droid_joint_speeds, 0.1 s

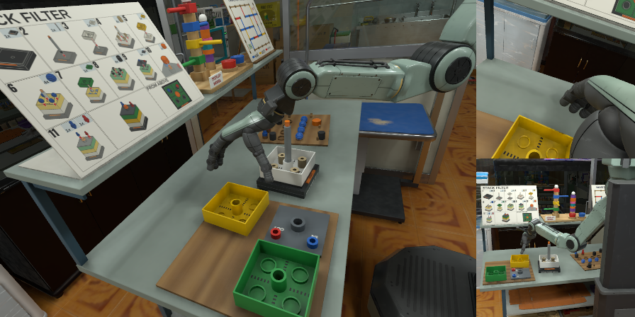R joints -41 31 70 -13 -63 50, 638 474 134, -1 31 -95, 100 0 -1, 115, tips 19 -30 138, 27 137 142, 5 138 142, -16 138 138. Torso joints 796. Base. Camera 316 914 494, 50 -70 -50, -85 -52 -12

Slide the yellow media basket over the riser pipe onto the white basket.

[0.03, 0.02, -0.40, 0.11, 0.51, 0.00, 0.00, 0.000, 0.013, 0.008, 0.000, 0.000, 0.000, 0.000, 0.000, 0.000, 0.000, 0.000, 0.000, 0.000, 0.000, 0.000, 0.00]
